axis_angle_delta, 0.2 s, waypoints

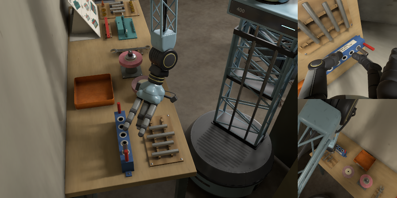R 715 -115 991, 51 6 -86, 78 39 49, 27, tips 0 -26 176, 30 125 157, 0 24 178, -30 125 157. Camera 1247 427 1884, -51 -48 -71, -68 73 -1

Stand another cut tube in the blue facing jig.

position: -1.8 -0.4 -2.3; rotation: -0.84 -0.37 0.39 13.9; gripper: 2.6; thumb: 0.0 0.0 0.0; index: 0.0 0.0 0.0; middle: 0.0 0.1 0.0; ring: 0.0 0.1 0.0
